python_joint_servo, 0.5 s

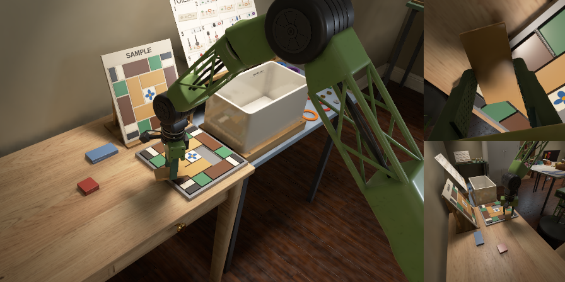R joints -1 43 99 1 38 -59, 883 12 53, 0 1 -100, 86 -51 0, 46. Torso joints 533. Base. Camera 242 667 890, 48 -63 -61, -74 -66 10
arm.servo_j([-0.014, 0.746, 1.733, 0.009, 0.661, -1.028])
arm.gripper.move(0.046)
torso.move(0.533)
base.move(0.000, 0.000, 0.000)

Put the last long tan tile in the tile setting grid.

arm.servo_j([0.160, 0.765, 1.700, 0.006, 0.676, -0.314])
arm.gripper.move(0.036)
